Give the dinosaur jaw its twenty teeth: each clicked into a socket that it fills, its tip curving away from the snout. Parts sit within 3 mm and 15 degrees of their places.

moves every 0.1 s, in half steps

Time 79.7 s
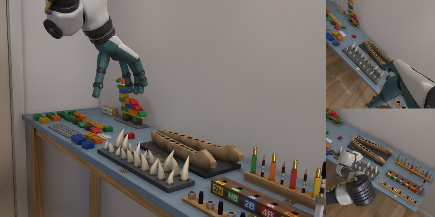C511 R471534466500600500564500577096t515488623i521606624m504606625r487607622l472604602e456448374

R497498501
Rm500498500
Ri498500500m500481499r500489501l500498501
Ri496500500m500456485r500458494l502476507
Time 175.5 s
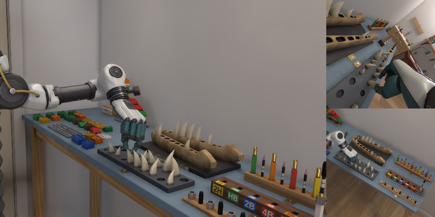C511 R478582508491598481577495437010t515529624i515565625m507544574r490540566l478539560e395542490

hold
R497508501500502500500
R497520501500504500500
R499528502
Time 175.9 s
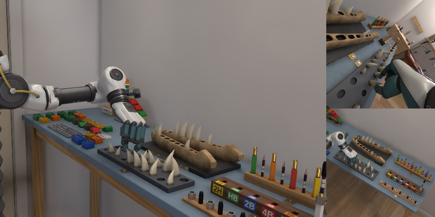C511 R478585508490598481576495435010t515529624i515565625m507544574r490540566l478539560e395542491

R499526502500502500500t500505500i500496500
R498520499
R498510499t500505500i501495500
R498504499t500505500i501495500
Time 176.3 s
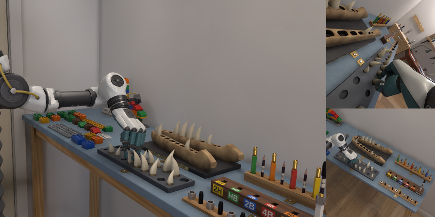C511 R478589508490598481576495435003t515534625i516560625m507544574r490540566l478539560e395542492

Rt500505500i501495500
Rt500502499i500498499
Rt501506498i501494498m500500499r500500499l501500499
Rt501508497i501492497m500500497r500500497l501500497
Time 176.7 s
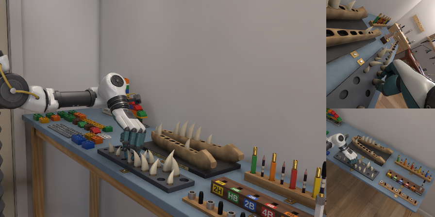C511 R478589508490598481576495435001t515536624i516559625m507544573r490540565l479539559e395542492

hold
R497494501t501509497i501491497m500500497r500500497l501500497
R497478501m500500497r500500497l501500498
R501458503498498499500m500500497l500500498
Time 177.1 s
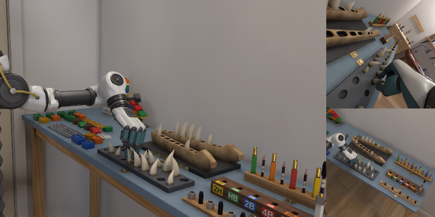C511 R478587507490598481576495435000t515536624i516559625m507544569r490540561l479539556e395542491

R514436507498486499500m500500497r500500497l500500498
R532428514500468500500
R549436521500444500500m500500497r500501497l500501498
R558452525500424500500
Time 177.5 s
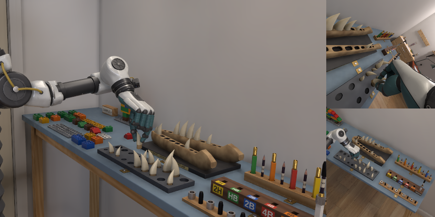C511 R486575510496598479591495458000t515536624i516559625m507544566r490541558l479540553e398541489

R560468526500414500500m500500497r500501498l500501498
R556478524500414500500
R552488523501416498500
R552492523501416498500m500501498r499501499l500501499
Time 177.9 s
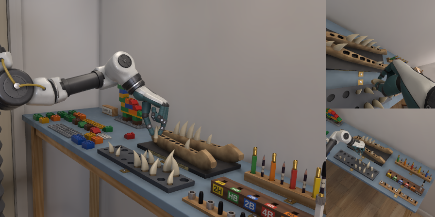C511 R498572515508598479599495515000t515536624i516559625m507544564r490541557l479541552e402539480

R555496523501418498500
R559500523503422499500
R565506525503428499500r500501499
R568508524503438499500
